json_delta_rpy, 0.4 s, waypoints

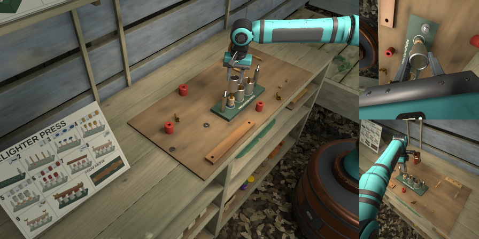R 752 177 183, 0 0 -100, 97 23 0, 41. Camera 513 1213 960, 31 -64 -70, -90 -44 0

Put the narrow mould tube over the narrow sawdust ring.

{"arm": {"position": {"x": 0.3, "y": 0.5, "z": -48.2}, "rotation": {"roll": -0.1, "pitch": 0.1, "yaw": 0.8}, "grip": 0.28}}
